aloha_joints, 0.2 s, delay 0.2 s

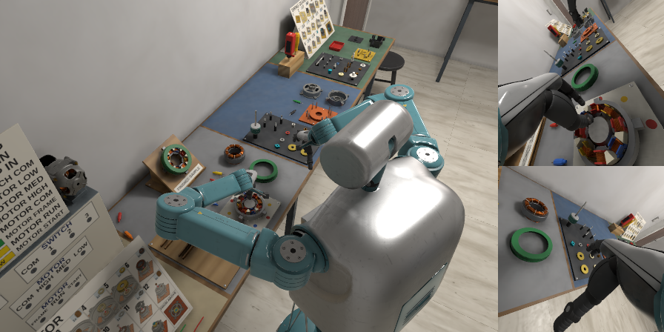R joints 100 47 -99 129 51 -93 106, 466 -200 123, 0 0 -100, 92 -39 0, 96, tips 15 -32 111, 21 125 112, 4 125 112. L joints 100 32 -114 111 45 -37 57, 485 33 53, 6 -7 -100, -68 73 -9, 13, tips 15 -26 124, 15 -66 125, 7 -43 71. Torso joints 281. Base. Camera -190 556 1062, 56 -42 -71, -61 -80 0
[1.747, 0.565, -1.994, 1.941, 0.788, -0.638, 0.998, 0.14, 0.015, -0.026, 0.124, 0.015, -0.066, 0.125, 0.007, -0.043, 0.071, 1.753, 0.822, -1.736, 2.253, 0.884, -1.629, 1.856, 1.00, 0.015, -0.032, 0.111, 0.021, 0.125, 0.112, 0.004, 0.125, 0.112, 0.281, 0.000, 0.000, 0.000]

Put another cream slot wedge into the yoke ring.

[1.804, 0.729, -1.964, 2.059, 0.797, -0.794, 1.115, 0.13, 0.015, -0.027, 0.124, 0.015, -0.066, 0.125, 0.006, -0.042, 0.073, 1.755, 0.821, -1.735, 2.254, 0.885, -1.630, 1.857, 1.00, 0.015, -0.032, 0.111, 0.021, 0.125, 0.112, 0.004, 0.125, 0.112, 0.281, 0.000, 0.000, 0.000]
